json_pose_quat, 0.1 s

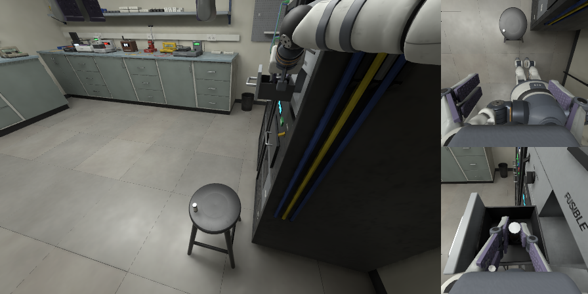R 667 -50 1069, 78 -3 -63, -4 -100 0, 20. L 245 138 1222, 0 0 -100, 0 -100 0, 120. Camera 84 20 1220, 75 18 -64, 24 -97 0
{"right": {"position": [0.667, -0.050, 1.069], "rotation": [0.011, 0.902, -0.018, 0.432], "gripper": 0.020}, "left": {"position": [0.245, 0.138, 1.222], "rotation": [0.000, 1.000, 0.001, 0.000], "gripper": 0.120}}

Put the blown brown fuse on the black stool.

{"right": {"position": [0.666, -0.050, 1.088], "rotation": [0.010, 0.902, -0.017, 0.432], "gripper": 0.000}}
